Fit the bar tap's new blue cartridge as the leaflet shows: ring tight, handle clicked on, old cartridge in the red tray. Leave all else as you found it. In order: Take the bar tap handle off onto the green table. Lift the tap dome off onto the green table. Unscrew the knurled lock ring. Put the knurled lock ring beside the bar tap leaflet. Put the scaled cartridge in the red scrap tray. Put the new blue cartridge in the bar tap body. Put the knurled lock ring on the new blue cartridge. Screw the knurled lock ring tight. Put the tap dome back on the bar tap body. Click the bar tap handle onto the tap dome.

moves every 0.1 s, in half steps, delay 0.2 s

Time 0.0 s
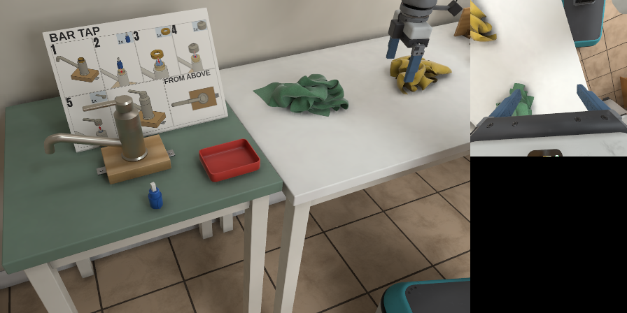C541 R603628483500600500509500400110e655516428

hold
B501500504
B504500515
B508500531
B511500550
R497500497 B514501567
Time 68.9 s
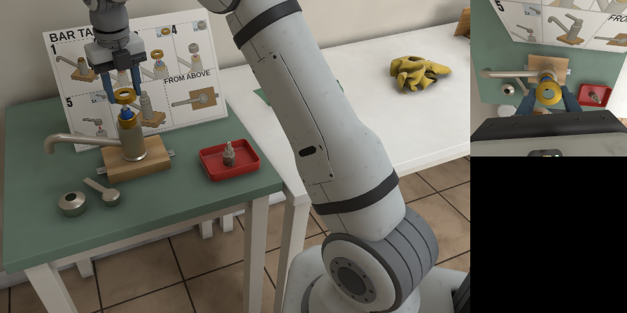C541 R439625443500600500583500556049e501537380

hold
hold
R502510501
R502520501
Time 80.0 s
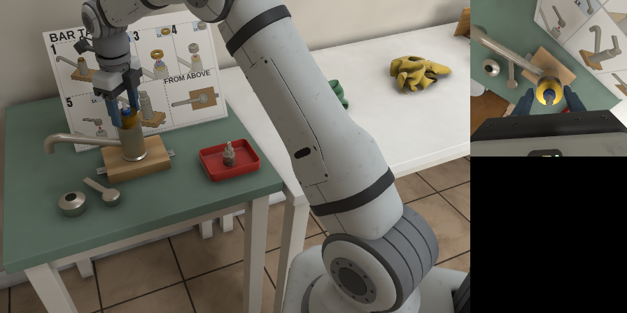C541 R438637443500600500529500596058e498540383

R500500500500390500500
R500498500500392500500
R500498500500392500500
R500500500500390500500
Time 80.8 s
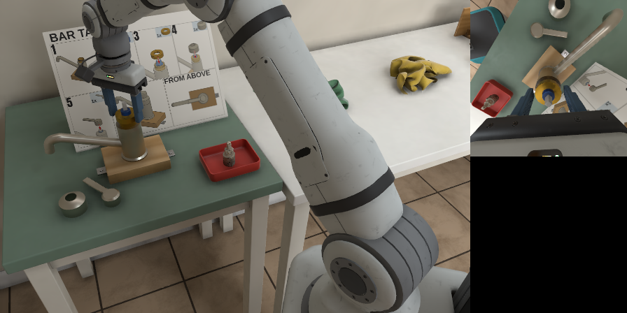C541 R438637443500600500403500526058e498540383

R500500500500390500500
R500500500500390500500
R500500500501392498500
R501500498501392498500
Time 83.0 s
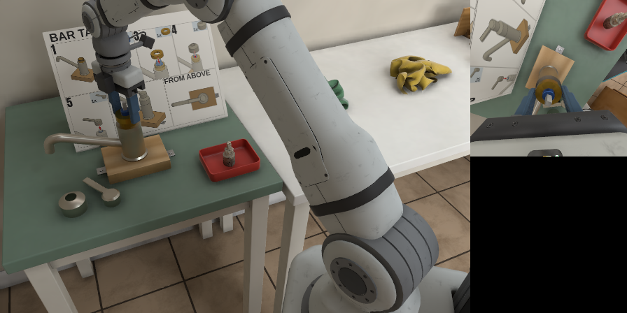C541 R438637443500600500574500433049e498540383

R500500500500610500500
R500500500500608500500
R500500500500608500500
R500500500500610500500
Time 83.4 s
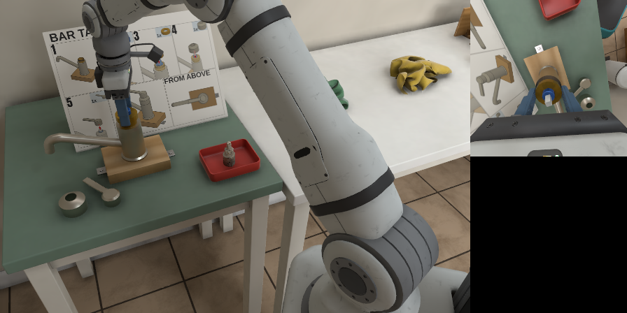C541 R438637443500600500504500400049e498540383

R500500500500610500500
R500500500500608500500
R500500500500608500500
R500500500500610500500
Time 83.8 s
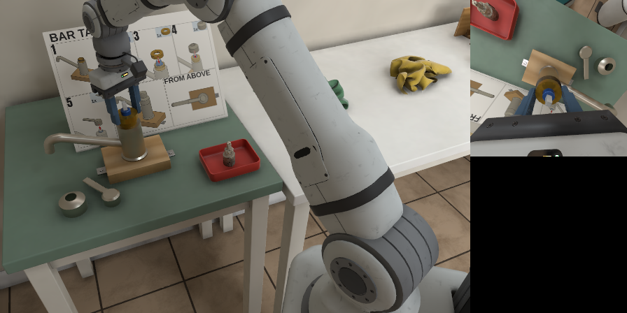C541 R438637443500600500431500428049e498540383

R498500499500610500500
R498500499500608500500
R498500499500608500500
R498500499500610500500
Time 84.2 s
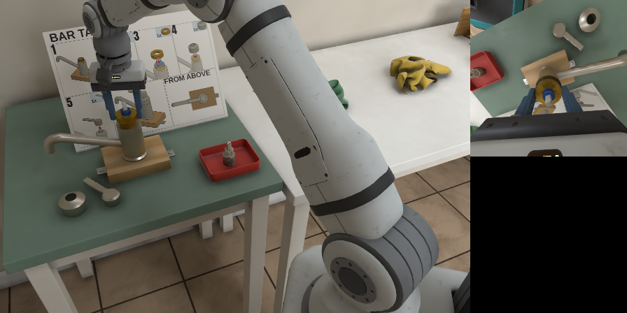C541 R438637443500600500400500499049e498540383

R498500499500610500500
R498500499500608500500
R498500499500608500500
R498500499500610500500
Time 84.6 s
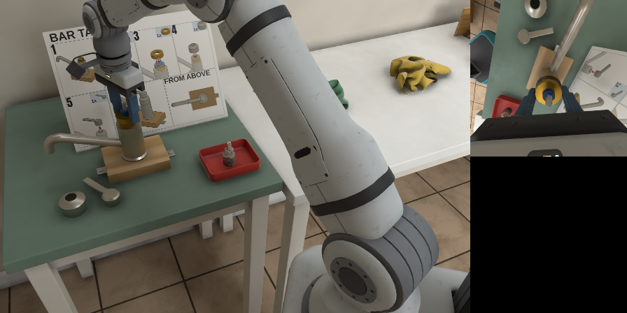C541 R438637443500600500430500571049e498540383

R498500499500610500500
R498500499500608500500
R498500499500608500500
R498500499500602500510
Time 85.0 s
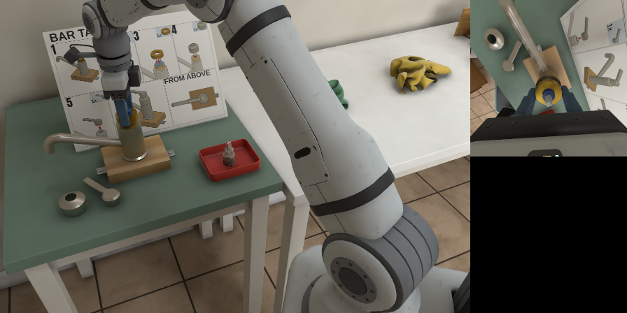C541 R438637443501600500502500600049e498540383

R498500499500566500509
hold
hold
R502498501500492500500
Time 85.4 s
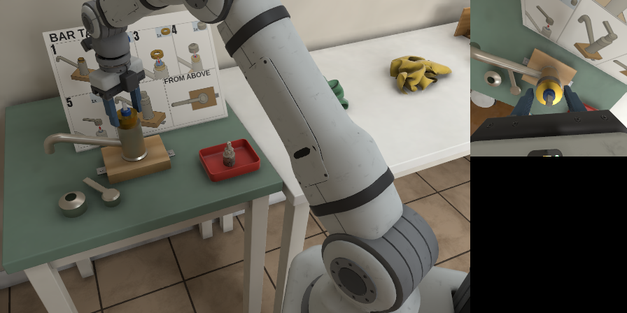C541 R438637443501600500557500582058e498540383

R500498500500456500500
R500500500500416500500
R500500500500394500500
R500500500500390500500
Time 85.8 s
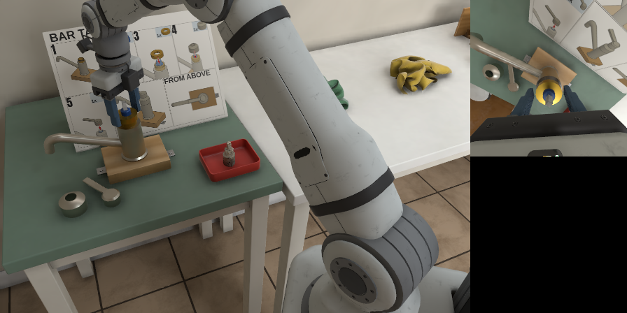C541 R438637443501600500539500592058e498540383

R500498500499390502500
R500500500499390502500
R502500501500392500500
R500500500500392500500
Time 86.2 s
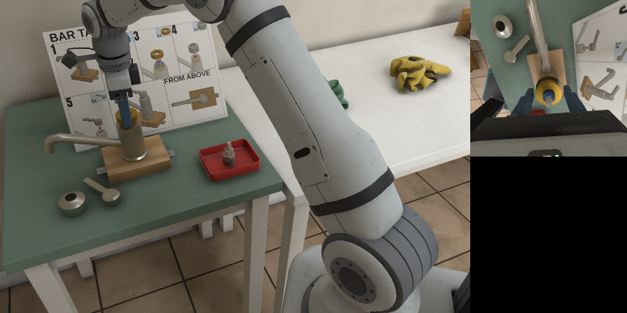C541 R438637443500600500460500592058e498540383

R500498500500390500500
R500500500500390500500
R500500500500390500500
R501500498500390500500
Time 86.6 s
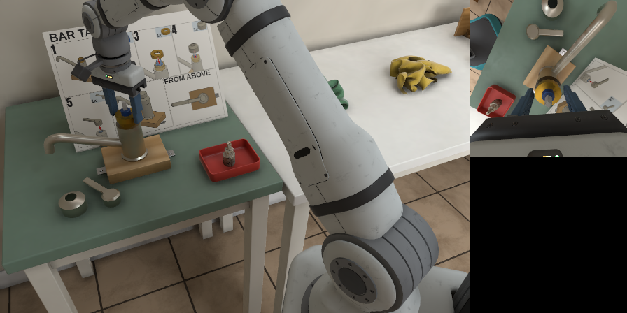C541 R438637443500600500406500535058e498540383

R501500498500392500500
R500498500500392500500
R500498500500390500500
R500500500500390500500
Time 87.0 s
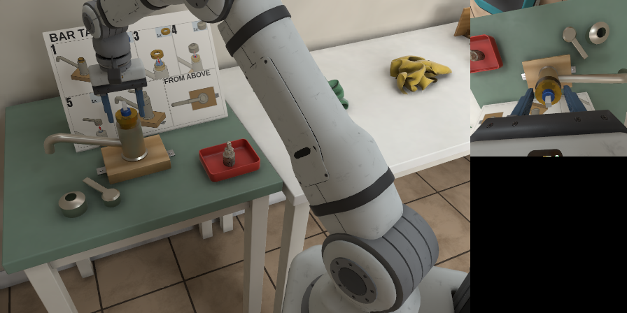C541 R438637443500600500410500457058e498540383

R500500500500390500500
R500500500500392500500
R500500500500392500500
R502500501500390500500
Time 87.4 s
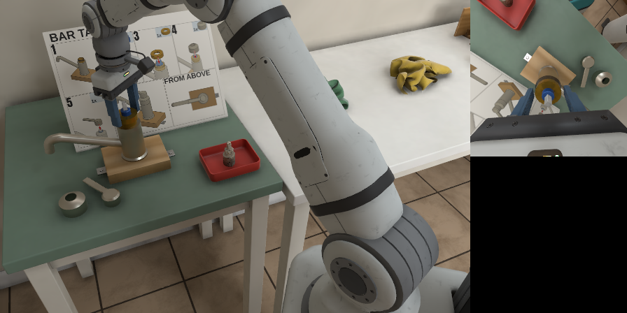C541 R438637443500600500469500405058e498540383

R502500501500390500500
R500500500500390500500
R500500500502390501500
R500500500502398501478
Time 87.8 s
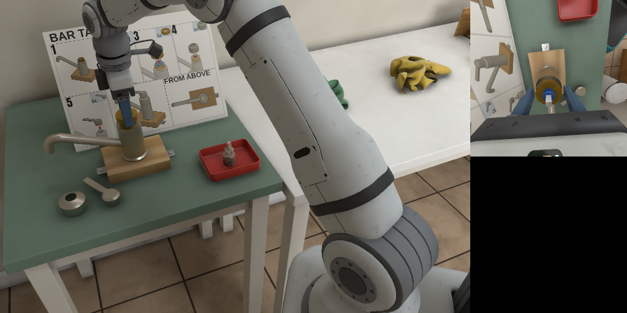C541 R438637443500600500546500411058e498541383

R501498498500436500500
hold
R500500500500496500500
hold
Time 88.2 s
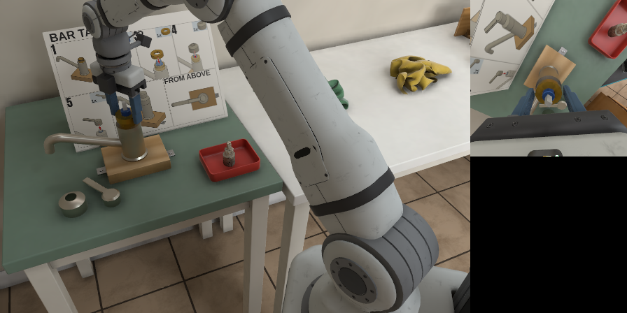C541 R438637443500600500588500452052e498540383

hold
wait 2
R500500500500546500500
R500500500500590500500
R500500500500608500500
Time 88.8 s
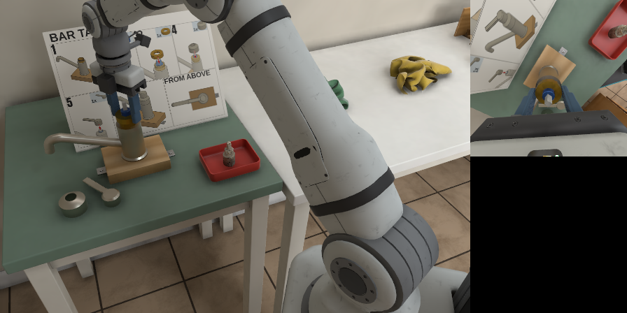C541 R438637443500600500588500453049e498540383

R500500500500608500500
R500500500500608500500
R500500500500608500500
R500500500500608500500
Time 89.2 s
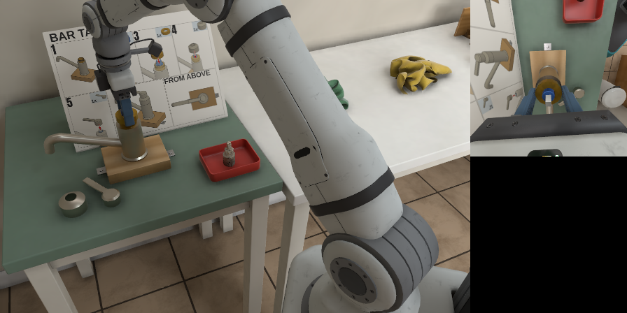C541 R438637443500600500535500406049e498540383

R500500500500608500500
R500500500500608500500
R501500498500610500500
R501500498500610500500
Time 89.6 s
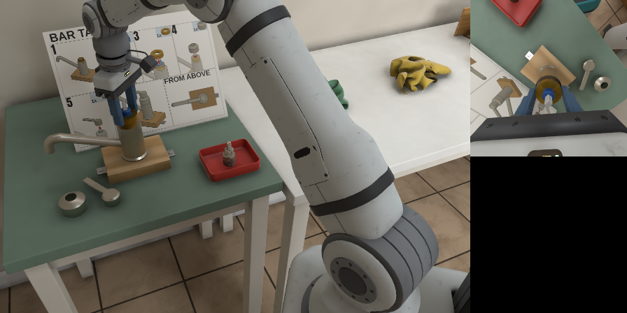C541 R438637443500600500458500409049e498540383

R501500498500608500500
R499500497500608500500
R499500497500608500500
R499500497500608500500
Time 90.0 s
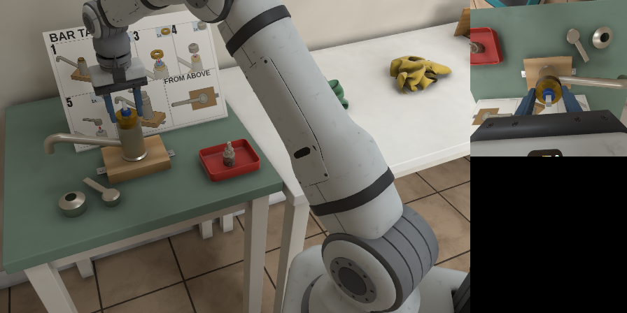C541 R438637443500600500406500467049e498540383

R499500497500608500500
R498500499500610500500
R498500499499610502500
R498500499499608502500
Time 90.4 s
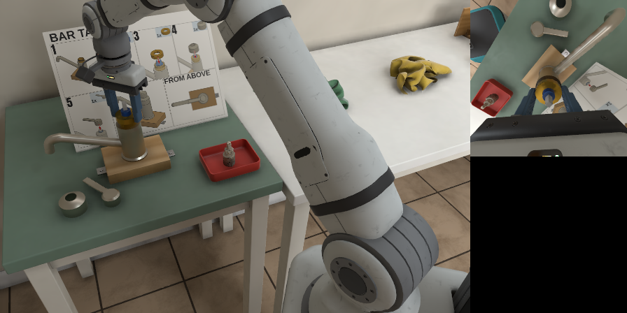C541 R438637443500600500410500544049e498540383

R498500499500604500500
R498500499500590500500
R498500499500572500500
R498500499500554500500
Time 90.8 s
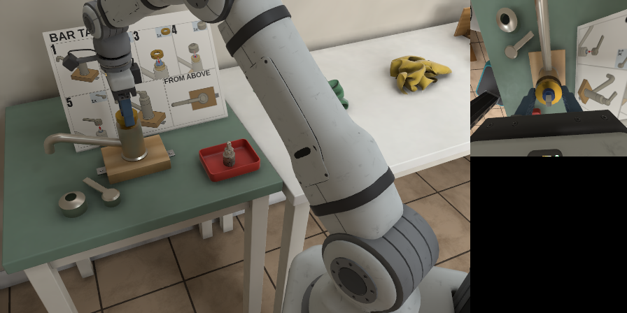C541 R438637443500600500468500595049e498540383

R500500500500540500500
R500500500500522500500
hold
hold
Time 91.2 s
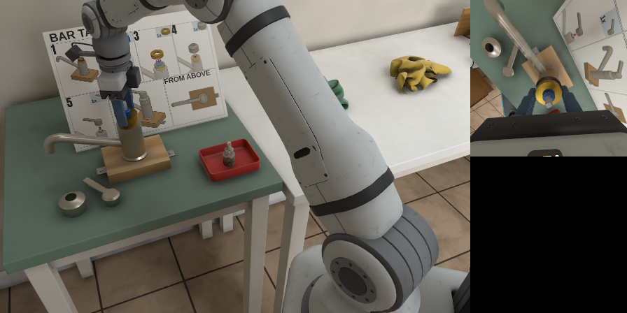C541 R438638443501600500508500600049e498541383

R501500498500506500511
hold
hold
hold
R500496500
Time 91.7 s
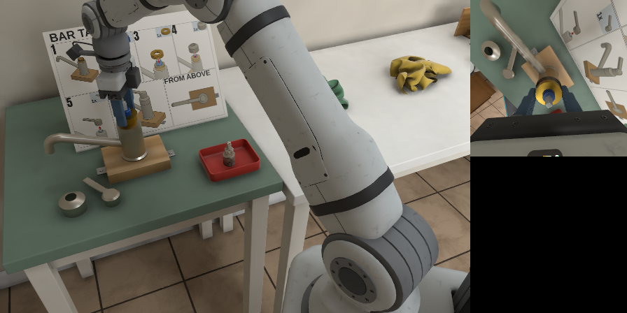C541 R438638443500600500511500599052e498540383

R500478500
R500460500
R500452500
R499456497500498500519
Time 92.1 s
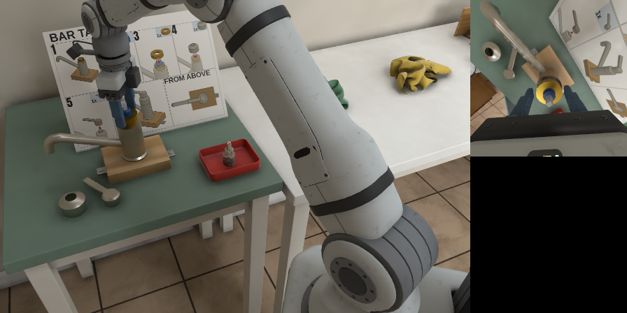C541 R438636443501600500513500599060e498540382

R490460486500496500500
R480460469500490500500
R464464447500476500500
R450476428500462500500
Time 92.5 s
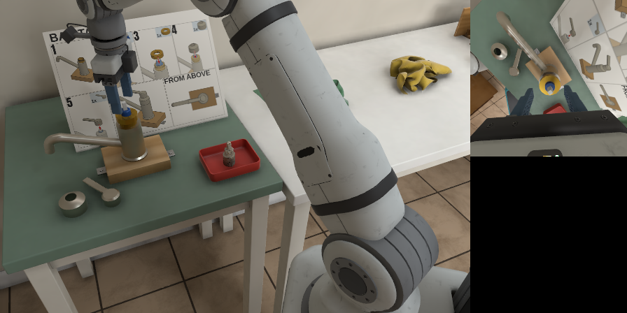C541 R437627442500600500511500599060e500537380

R444502419500454500500
R444530419500452500500
R449556425498452499500
R452572432498452499500
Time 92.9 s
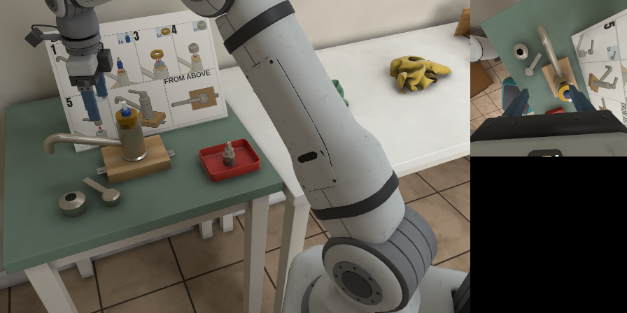C541 R428622428500600501487499599079e497535373

R458582440499450502500
R464588447499452502500
R470588455499456502500
R474582463500464500500
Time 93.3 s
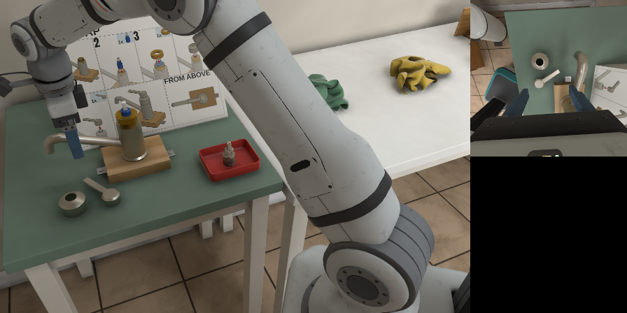C541 R417636413501600500452500588079e489538369

R484564474500478500500
R490544483500490500500
R497522493
hold
